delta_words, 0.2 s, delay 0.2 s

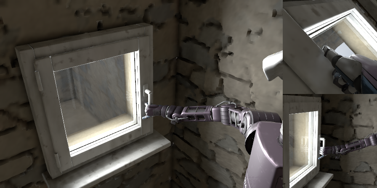R 8 706 1178, -43 -2 90, -90 10 -43, 0, tips 60 77 67, 19 36 50, 5 34 44, -10 33 41, -23 31 51. Camera 1898, -1 47 88, 100 2 0

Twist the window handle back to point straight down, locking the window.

R right 14 up 4 away 10 ccw 2t494504500i500500498m500503501r500501498l500500498
